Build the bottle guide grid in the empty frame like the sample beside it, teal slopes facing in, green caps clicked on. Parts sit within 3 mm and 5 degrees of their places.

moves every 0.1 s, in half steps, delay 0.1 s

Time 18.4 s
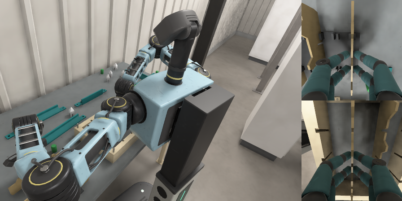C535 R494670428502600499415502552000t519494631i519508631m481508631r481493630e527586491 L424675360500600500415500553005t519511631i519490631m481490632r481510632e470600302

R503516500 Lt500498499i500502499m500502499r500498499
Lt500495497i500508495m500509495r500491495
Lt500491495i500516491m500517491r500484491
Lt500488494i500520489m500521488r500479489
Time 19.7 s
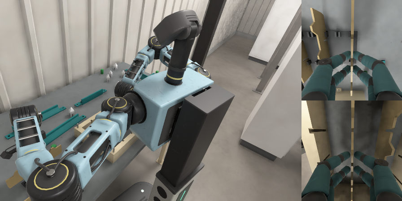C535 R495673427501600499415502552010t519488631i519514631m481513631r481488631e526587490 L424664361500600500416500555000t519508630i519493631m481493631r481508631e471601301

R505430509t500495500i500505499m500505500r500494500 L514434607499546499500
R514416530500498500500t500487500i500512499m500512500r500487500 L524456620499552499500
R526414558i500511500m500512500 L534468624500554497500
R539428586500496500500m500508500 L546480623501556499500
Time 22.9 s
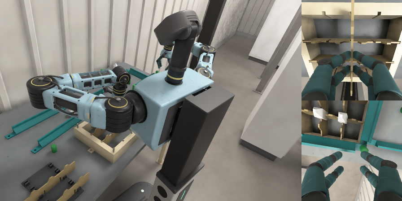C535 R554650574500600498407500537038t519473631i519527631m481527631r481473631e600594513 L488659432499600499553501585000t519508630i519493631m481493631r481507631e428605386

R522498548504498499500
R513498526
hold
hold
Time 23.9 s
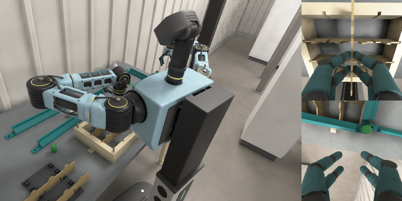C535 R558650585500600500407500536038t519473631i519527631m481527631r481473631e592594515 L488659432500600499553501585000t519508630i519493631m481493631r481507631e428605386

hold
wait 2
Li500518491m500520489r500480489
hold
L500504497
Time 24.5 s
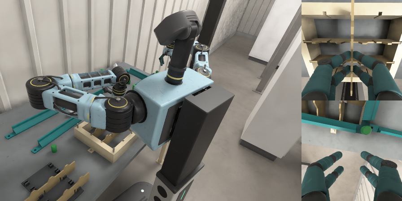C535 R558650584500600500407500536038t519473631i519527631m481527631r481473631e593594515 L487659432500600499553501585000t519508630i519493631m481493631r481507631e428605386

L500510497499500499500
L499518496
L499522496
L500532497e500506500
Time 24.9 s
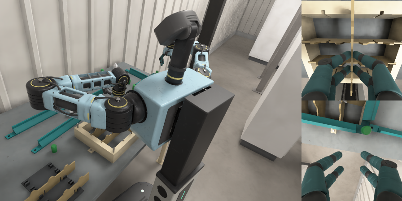C535 R558650584500600500407500536038t519473631i519527631m481527631r481473631e593594515 L487661432500600498553502584000t519508630i519493631m481493631r481507631e428606385

L500540497e501510501
R500498497e491494503 L500546497e503520500
L500546497e503522500
L500540497
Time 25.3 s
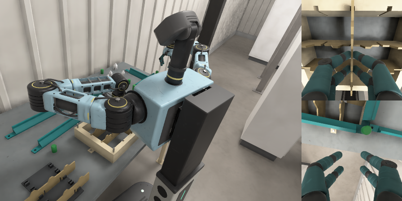C535 R558650584500600500407500536038t519473631i519527631m481527631r481473631e593594515 L487668432500600498553502584000t519508630i519493631m481493631r481507631e428608385

L500532497
hold
hold
L500500497
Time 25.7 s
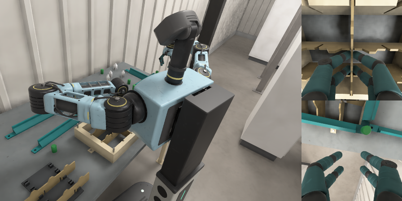C535 R558650584500600500407500536038t519473631i519527631m481527631r481473631e592594515 L487673432500600498553502585000t519508630i519493631m481493631r481507631e428611385

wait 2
L500500497t500494498i500510496m500512495r500489495
Lt500499500i500501500m500501500r500499500
Lt500502500i500498500m500498500r500502500
Lt500504500i500496500m500496500r500504500
Lt500505499i500494499m500494499r500506499
Lt500505500m500494499
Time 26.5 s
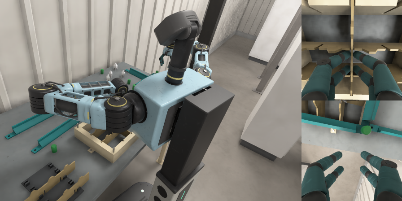C535 R558650584500600500407500536038t519473631i519527631m481527631r481473631e592594515 L487673432500600498553502585005t519511631i519490631m481490632r481511631e428611385

Lt500503501i500497500m500496500r500503500
Lt500501501m500499500
L500498497
L500496497
L500490497
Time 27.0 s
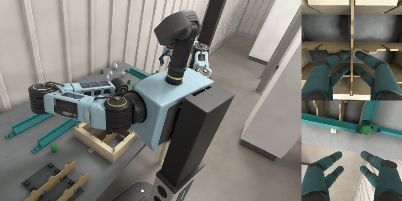C535 R558650584500600500407500536038t519473631i519527631m481527631r481473631e592594515 L487673432500600498553502585013t519515631i519486631m481485631r481515631e428611385

L500480497
L500466497
L499446496
L486428494500494500500t500505500i500495500m500495500r500504500
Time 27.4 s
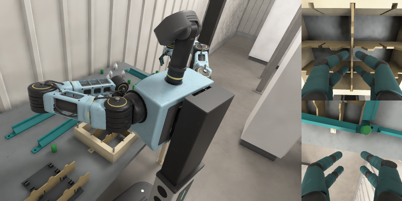C535 R558650584500600500407500536038t519473631i519527631m481527631r481473631e592594515 L487669432500600498553502585013t519514631i519486631m481486631r481515631e428609385

L462418486500484500500
L436422478500474500500m500496500
L412436467500464500500t500501500r500502500
L398454461500458500500
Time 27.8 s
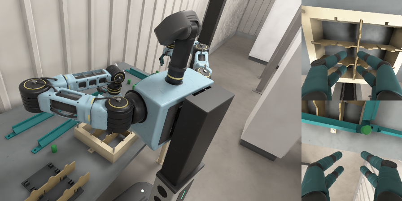C535 R558650584500600500407500536038t519473631i519527631m481527631r481473631e592594515 L480656430500600499545501590022t519519631i519481631m481481631r481518631e426603379

L390470455500454500500
L389482451499454501500
L389488448500454503500
L390494444500452503500
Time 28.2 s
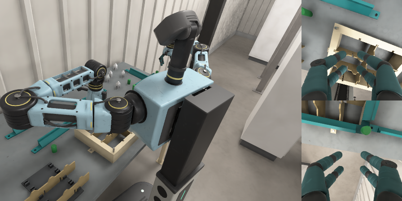C535 R558650584500600500407500536038t519473631i519527631m481527631r481473631e592594515 L462651422501600499519501598022t519519631i519481631m481481631r481519631e425601357

L390496441500452503500
L390500438499452501500
L391500435499452501500
L394500432500452503500
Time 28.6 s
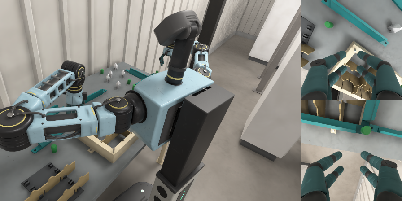C535 R558650584500600500407500536038t519473631i519527631m481527631r481473631e592594515 L443650412501600500490500600022t519519631i519481631m481481631r481519631e431601339

L396500430500452503500
L404500429500454503500
L415500435500458503500
L430500442500466503500
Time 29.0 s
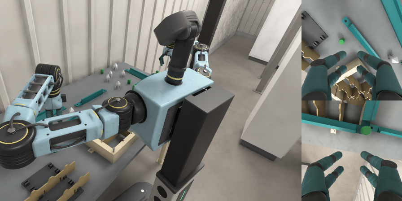C535 R558650584500600500407500536038t519473631i519527631m481527631r481473631e592594515 L425650401501600500463500593022t519519631i519481631m481481631r481519631e438601326

L449502457499476501500
L467502470499484501500
L485500484
hold
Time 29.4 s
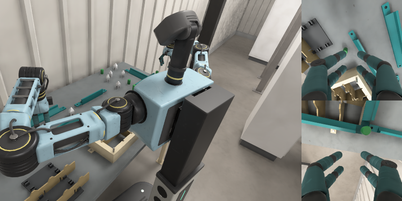C535 R558650584500600500407500536038t519473631i519527631m481527631r481473631e592594515 L417650394500600500450500587022t519519631i519481631m481481631r481519631e442601321

hold
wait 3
L500500500
hold
hold
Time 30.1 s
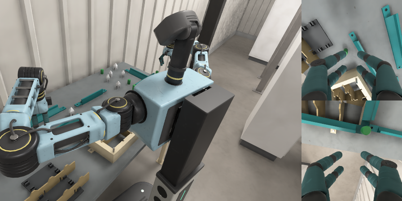C535 R558650584500600500407500536038t519473631i519527631m481527631r481473631e592594515 L416650393500600500449500586022t519519631i519481631m481481631r481519631e442601321

hold
hold
B500498507
L501498499 B500494520
B500490536
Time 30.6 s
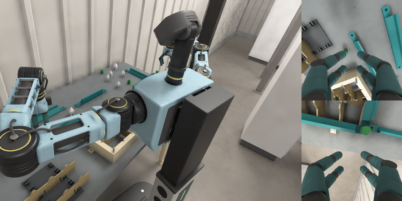C535 R557650584500600500406500535038t519473631i519527631m481527631r481473631e592594516 L416650393500600500449500586022t519519631i519481631m481481631r481519631e442601321

B501487550
B501484561
B501481569
B502480573
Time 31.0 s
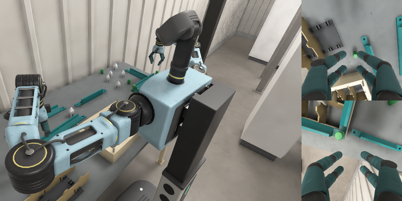C535 R535650588500600500403500522038t519473631i519527631m481527631r481473631e578594524 L421650379500600500438500578022t519519631i519481631m481481631r481519631e457601311

B502480573
B501481569
B501483561
B501486551
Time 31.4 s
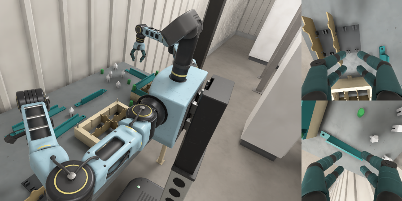C535 R500650587500600500400500501038t519473631i519527631m481527631r481473631e556594534 L433650359500600500423500563022t519519631i519481631m481481631r481519631e482601300

L501500499 B501490538
B500494523
hold
hold
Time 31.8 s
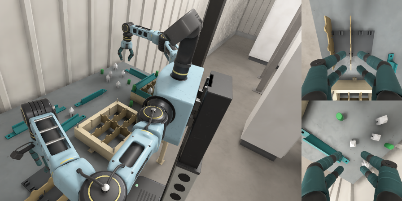C535 R481650584500600500401500490038t519473631i519527631m481527631r481473631e542594538 L441650350500600500416500554022t519519631i519481631m481481631r481519631e496601296

hold
hold
hold
L501518499
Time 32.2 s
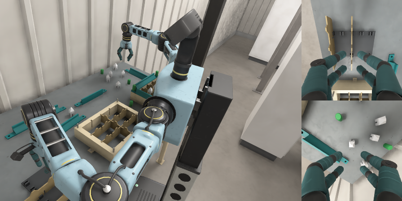C535 R481650583500600500401500489038t519473631i519527631m481527631r481473631e542594538 L441650349500600500416500554022t519519631i519481631m481481631r481519631e496601296

L501538499
L501560499
L501568499
L501564499
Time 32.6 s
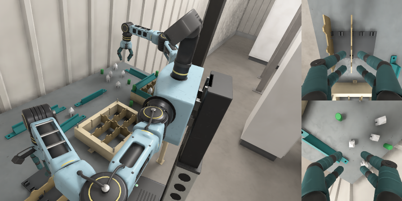C535 R481650583500600500401500489038t519473631i519527631m481527631r481473631e542594538 L441656349500600500416500554022t519519631i519481631m481481631r481519631e496602296

L503558497
L504558499
L503560497t500495500i500505500m500505500r500495500
L501554499
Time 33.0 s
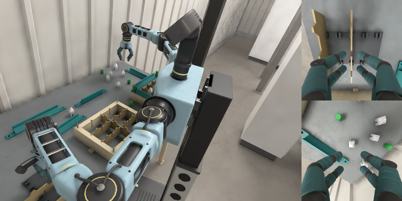C535 R481650583500600500401500489038t519473631i519527631m481527631r481473631e542594538 L441667349500600500416500554022t519519631i519481631m481481631r481519631e496602297

L501542499t500495500i500505500m500505500r500495500
L503524500t500495500i500505500m500505500r500495500
L503510500t500495500i500505500m500505500r500495500
Lt500495500i500505500m500505500r500495500
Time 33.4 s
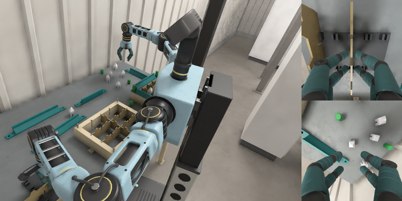C535 R480650583500600500401500489038t519473631i519527631m481527631r481473631e542594538 L441675349500600500416500554010t519513631i519486631m481486631r481514631e495603297

Lt500495500i500505500m500505500r500495500
Lt500495500i500505500m500505500r500495500
L501498499t500499499i500501499m500501499r500498499
L501488499t500494497i500508496m500508496r500492496
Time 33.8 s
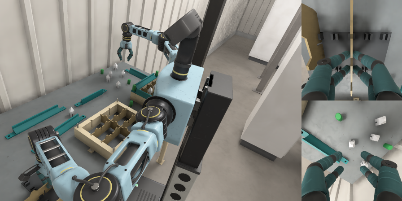C535 R481650583500600500401500489038t519473631i519527631m481527631r481473631e542594538 L441675349500600500416500554001t519508632i519491632m481491632r481509632e495603297

L501474499t500490494i500515492m500516492r500485492
L501450499t500487494i500520490m500520490r500482490
L503428500t500488494i500519490m500519490
L507406510500506500500
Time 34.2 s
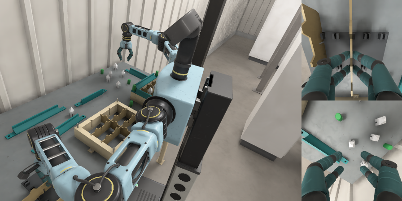C535 R480650583500600500401500489038t519473631i519527631m481527631r481473631e542594538 L441671349500600500416500554000t519507630i519492631m481492631r481507631e496603297

L515396525500516500500
L532418555499536499500
L549450582499556499500
L560480603500568497500
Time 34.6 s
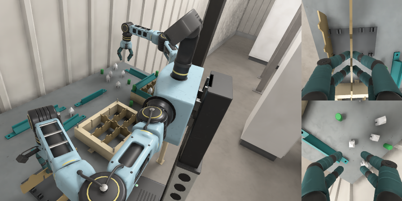C535 R481650583500600500401500489038t519473631i519527631m481527631r481473631e542594538 L443655353499600500421499561000t519506630i519492630m481493631r481507630e495602297

L564494610500574497500
L567500613501576499500e423506547
L568500614501576499500e417504558
L568500614501576499500e412502573
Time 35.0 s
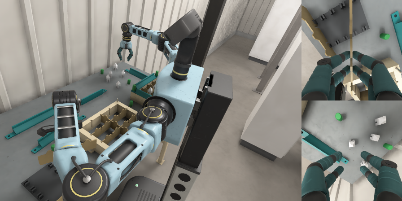C535 R480650583500600500401500489038t519473631i519527631m481527631r481473631e542594538 L453653372500600499453501588000t519506630i519492630m481493631r481507630e485603303

L568500614501576499500
L567500613501576499500
L567500613501576499500
L568500611501576499500
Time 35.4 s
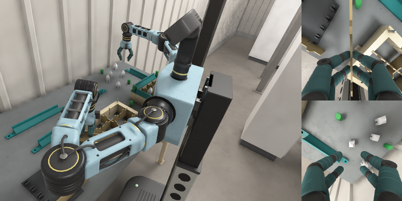C535 R481650584500600500401500489038t519473631i519527631m481527631r481473631e543594538 L464653392500600499497501600000t519506630i519492630m481493631r481507630e469604316

L567502610501574499500
L560510597501566499500
L549522580503554500500e470508597
L534532551503534500500
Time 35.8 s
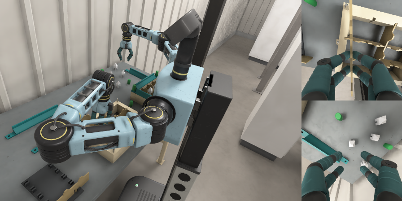C535 R481650584500600500401500489038t519473631i519527631m481527631r481473631e543594538 L475653411500600498540502592000t519506630i519492630m481493631r481507630e457605338

L519534526503518500500
L507524507
L503512500
hold
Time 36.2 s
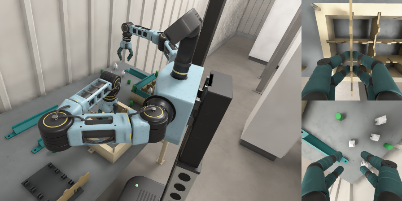C535 R481650584500600500401500489038t519473631i519527631m481527631r481473631e543593538 L479659418500600499554501584000t519506630i519492630m481493631r481507630e455607346

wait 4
L502498496
hold
hold
hold
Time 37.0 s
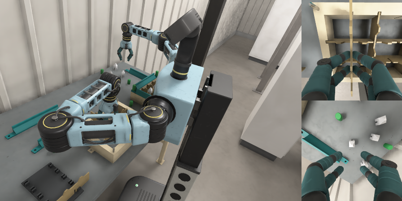C535 R481650584500600500401500489038t519473631i519527631m481527631r481473631e543593538 L479659418500600499554501584000t519506630i519492630m481493631r481507630e455607346

L502506496500502500500
L500512494
L500520494
L500524497500502500500
L501532499
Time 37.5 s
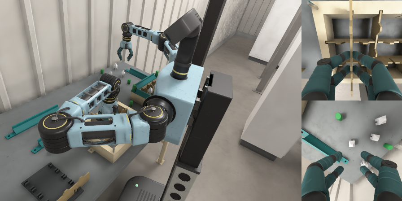C535 R481650584500600500401500489038t519473631i519527631m481527631r481473631e543593538 L479661418500600499555501584000t519506630i519492630m481493631r481507630e455608345

L501542499
L503546497
L502546496t500489495
L502538496
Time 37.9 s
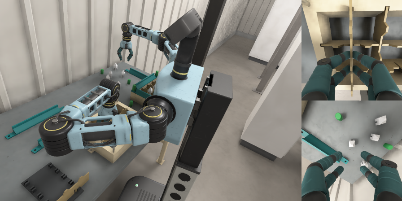C535 R481650584500600500401500489038t519473631i519527631m481527631r481473631e543593538 L479668418500600499555501583000t519506630i519492631m481493631r481507630e456611346

L502530496
hold
hold
hold
